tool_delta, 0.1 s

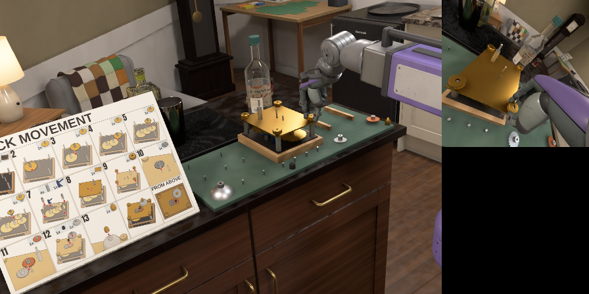R 187 498 1122, 0 100 -1, -35 1 94, 17, tips 14 31 121, 24 63 122, 6 63 123, -8 29 72, -17 31 63. Base. Camera 599, -5 45 89, 99 12 0

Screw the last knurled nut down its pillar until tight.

R501500500499500561486t503517494i499492498m500489496r500499496l501499496 B500500500
